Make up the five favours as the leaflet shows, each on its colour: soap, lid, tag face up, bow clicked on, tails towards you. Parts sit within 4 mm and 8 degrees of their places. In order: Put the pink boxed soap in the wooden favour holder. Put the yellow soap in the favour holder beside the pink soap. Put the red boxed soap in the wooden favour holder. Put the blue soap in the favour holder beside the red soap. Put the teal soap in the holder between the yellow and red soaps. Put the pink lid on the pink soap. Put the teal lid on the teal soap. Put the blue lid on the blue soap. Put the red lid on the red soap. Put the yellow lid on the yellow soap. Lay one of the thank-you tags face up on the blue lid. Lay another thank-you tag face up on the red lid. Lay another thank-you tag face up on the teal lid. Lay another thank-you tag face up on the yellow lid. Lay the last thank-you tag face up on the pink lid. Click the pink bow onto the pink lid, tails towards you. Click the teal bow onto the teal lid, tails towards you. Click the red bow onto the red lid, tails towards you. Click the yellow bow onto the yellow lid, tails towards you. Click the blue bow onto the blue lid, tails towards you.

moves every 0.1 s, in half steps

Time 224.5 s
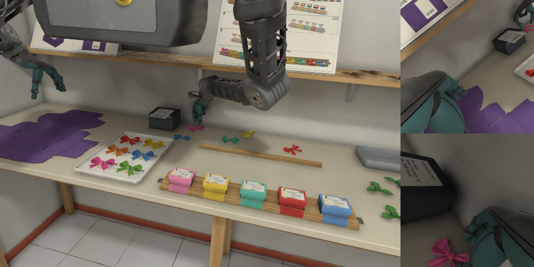C525 R503609523500600500472500596035t515522625i523572625m507572626r490540566e550541422 L364568474500600500463500407096t515512623i521394624m504394625r487393622e378516367

R486518492500492500500e500496504
R492522495
R499522498500498500500
R499518498
R500512500
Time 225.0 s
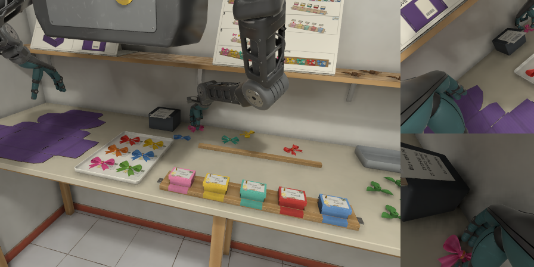C525 R501614522500600500468500595035t515522625i523572625m507572626r490540566e549541422 L364568474500600500463500407096t515512623i521394624m504394625r487393622e378516367

R500506500
R500502500
hold
Rt500505500i500496500m500494500
hold
